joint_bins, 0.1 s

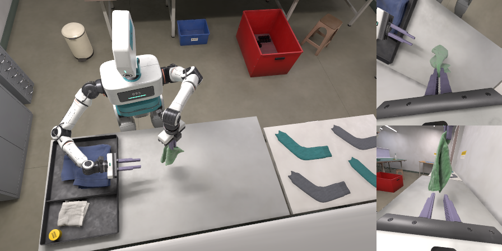R joints 43 50 -42 96 130 -56 -69, 497 -81 192, 12 97 -21, 99 -12 0, 28. L joints 137 10 -119 54 -46 100 70, 523 110 392, 8 0 -100, -52 85 -4, 7. Torso joints 321. Base. Camera 918 -2 1429, -41 19 -89, 29 95 7

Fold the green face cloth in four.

128 126 127 128 127 129 129 57 128 128 128 128 128 128 126 15 128 128 128 128
